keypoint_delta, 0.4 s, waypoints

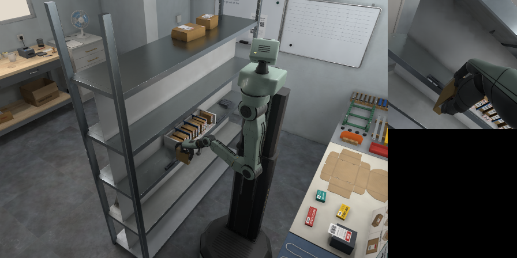R -55 1319 1511, -21 97 14, -84 -25 47, 66, tips 18 10 151, 27 50 77, 4 139 148, -13 45 71. Base. Camera 1440, 0 58 81, 100 -1 0

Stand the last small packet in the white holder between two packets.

R501499501488497506512505492t500511500i500499501m501491503r500500501 B401500500
